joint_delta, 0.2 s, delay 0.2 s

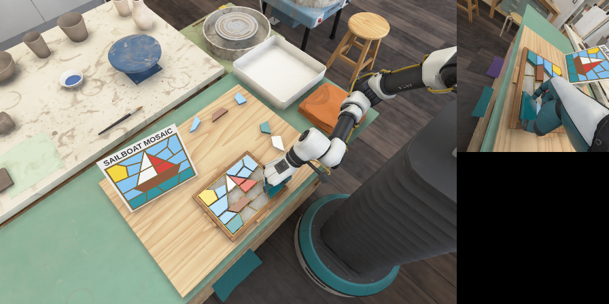R joints -21 33 119 8 -63 38, 355 -374 46, 1 0 -100, 95 -31 1, 30, tips 15 15 124, 15 75 125, 7 45 63, -10 42 56, -22 41 51. Torso joints 460. Base. Camera 701 -212 924, -32 -37 -87, -74 68 -1

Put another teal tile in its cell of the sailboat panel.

R498506506502496505507t500495500i500505500m500500500r500500500l501499501 B500500500
